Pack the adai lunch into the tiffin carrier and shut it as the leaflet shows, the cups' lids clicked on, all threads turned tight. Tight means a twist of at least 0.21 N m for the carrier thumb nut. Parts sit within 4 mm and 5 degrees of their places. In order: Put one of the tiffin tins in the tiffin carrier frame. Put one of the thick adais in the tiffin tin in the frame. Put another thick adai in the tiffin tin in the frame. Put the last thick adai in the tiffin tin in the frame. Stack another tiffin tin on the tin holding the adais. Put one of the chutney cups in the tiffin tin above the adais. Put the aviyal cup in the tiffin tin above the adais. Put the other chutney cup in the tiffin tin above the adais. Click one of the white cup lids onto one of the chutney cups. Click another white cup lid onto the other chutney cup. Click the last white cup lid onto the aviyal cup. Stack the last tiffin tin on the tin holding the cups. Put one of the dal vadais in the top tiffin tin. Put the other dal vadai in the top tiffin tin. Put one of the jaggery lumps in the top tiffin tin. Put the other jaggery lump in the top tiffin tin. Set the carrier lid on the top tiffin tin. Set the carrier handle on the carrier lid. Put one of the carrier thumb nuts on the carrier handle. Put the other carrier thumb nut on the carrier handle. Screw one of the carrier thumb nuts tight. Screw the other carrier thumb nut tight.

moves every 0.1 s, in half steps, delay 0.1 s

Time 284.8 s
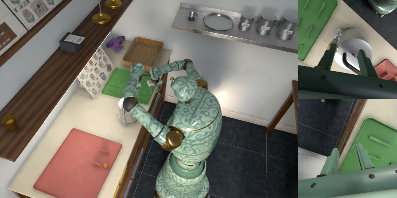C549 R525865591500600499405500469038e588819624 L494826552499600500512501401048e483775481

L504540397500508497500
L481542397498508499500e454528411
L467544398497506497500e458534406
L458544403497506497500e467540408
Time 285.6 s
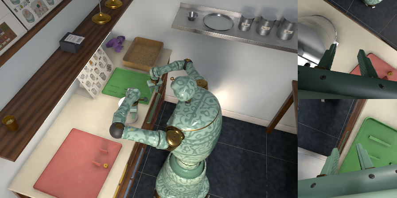C549 R525865591500600499405500469038e589819624 L486842512500600501502501400048e468786441

L447544407498506499500
L447544407498508499500
L450542407499508502500
L448542408499506502500
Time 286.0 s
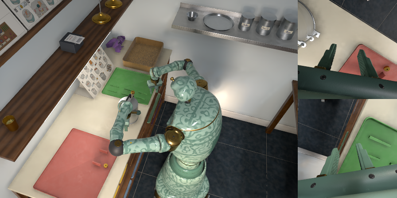C549 R525865591500600499405500469038e588819624 L474851492501600501497501400048e469796420

L448542408499506502500
L448540408497506500500
L448540408498508499500
L447542407500508500500
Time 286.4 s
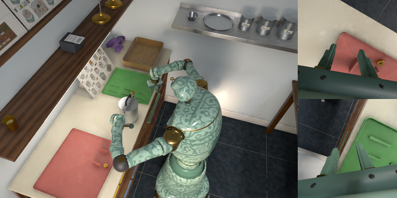C549 R525865591500600499405500469038e588819624 L463860473500600500492500400048e476803402

L447542407499506502500
L448542408499506502500
L450540413500506500500
L454536418500506500500
